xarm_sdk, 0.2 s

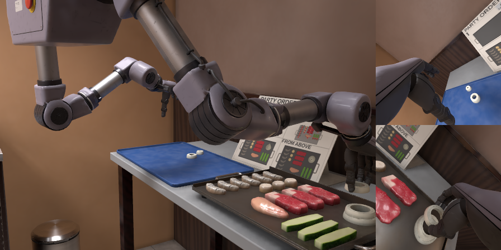R 525 -491 961, -1 -1 -100, 100 0 -1, 47, tips 15 16 125, 23 78 125, 5 77 125, -12 42 57, -28 39 52. L 513 236 1088, 39 28 -88, -86 -23 -45, 96, tips 15 12 123, 26 -105 124, 5 -106 125, -16 -106 122, -40 -102 103. Base. Camera -366 -876 1261, 64 74 -17, 76 -65 0
right.set_servo_cartesian([524.8, -490.6, 960.5, -179.7, 0.3, 90.1])
right.set_gripper_position(414)
right.move_thumb(14.6, 15.6, 124.5)
right.move_index(23.3, 77.9, 125.4)
right.move_middle(5.0, 76.9, 125.1)
right.move_ring(-11.7, 41.9, 57.0)
right.move_little(-27.5, 39.3, 52.3)
left.set_servo_cartesian([513.5, 236.0, 1087.9, -152.7, 8.6, -70.7])
left.set_gripper_position(850)
left.move_thumb(15.0, 12.0, 123.1)
left.move_index(25.9, -105.4, 124.4)
left.move_middle(5.0, -106.2, 125.3)
left.move_ring(-16.1, -106.3, 121.7)
left.move_little(-39.7, -102.0, 103.2)
base.move(0.0, 0.0, 0.0)

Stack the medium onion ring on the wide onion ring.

right.set_servo_cartesian([518.5, -504.7, 942.8, -179.9, 0.1, 94.2])
right.set_gripper_position(286)
right.move_thumb(15.8, 22.0, 123.4)
right.move_index(23.4, 74.8, 125.1)
right.move_middle(5.0, 73.6, 124.4)
right.move_ring(-11.5, 41.6, 57.2)
right.move_little(-27.1, 38.6, 53.0)
left.set_servo_cartesian([513.5, 236.4, 1087.9, -152.7, 8.7, -70.7])
